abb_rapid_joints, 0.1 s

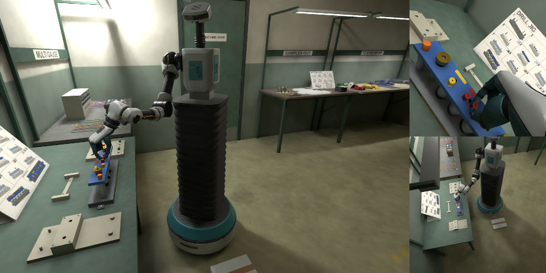R joints 36 -6 68 -25 -71 33, 630 -238 124, 3 -1 -100, 86 -50 3, 3, tips 15 33 124, 16 58 125, 7 45 63, -10 43 56, -22 42 51. Torso joints 459. Base. Camera 1258 470 555, -87 -31 -38, -33 94 0
MoveAbsJ [35.9,-5.6,68.0,-25.4,-70.9,33.3], vmax, fine, tool0;
g_MoveTo 3.0;
Set_thumb [15.0,33.5,123.6];
Set_index [15.9,57.8,124.7];
Set_middle [6.7,45.3,62.7];
Set_ring [-10.0,43.2,55.7];
Set_little [-21.9,41.9,51.0];
Set_torso [458.6];
Set_base [0.0,0.0,0.0];

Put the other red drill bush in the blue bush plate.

g_MoveTo 0.4;
Set_thumb [15.2,39.0,122.2];
Set_index [16.4,52.4,123.1];
Set_middle [6.7,45.3,62.5];
Set_ring [-10.3,42.6,55.6];
Set_little [-21.6,41.9,51.2];
